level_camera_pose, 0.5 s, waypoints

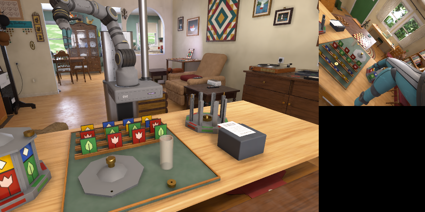R -383 4 835, 0 100 0, 39 0 -92, 81, tips 13 -10 103, 18 89 104, 3 89 105. Base. Camera 381, -1 32 95, 100 2 0
R404501459500600500539500408081t500500500i500500500m500500500 B500500500

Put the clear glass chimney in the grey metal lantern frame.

R413507444500600500538500408064t500513501i500490501m500489500
